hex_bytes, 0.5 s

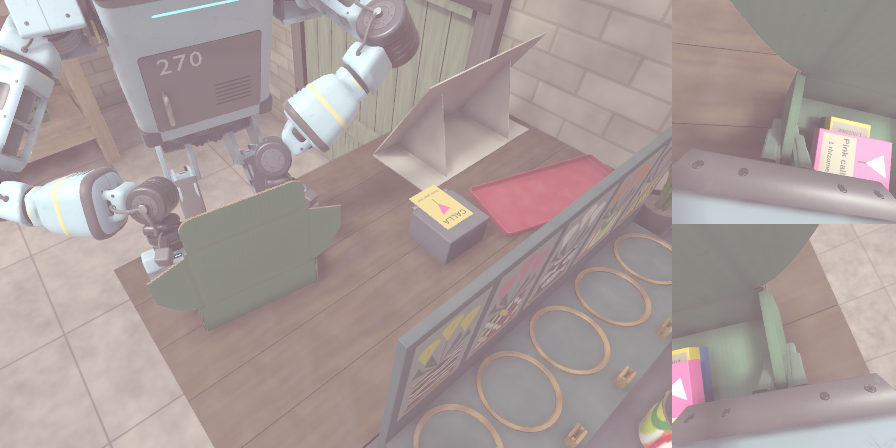R -269 716 475, 23 88 -40, -87 0 -50, 9. L -71 707 584, 23 88 -41, -87 0 -50, 9. Base. Camera 736, 0 73 69, 100 0 0

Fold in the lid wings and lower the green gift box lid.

800800800800800800FFF800800800800800800EDE7507827DD
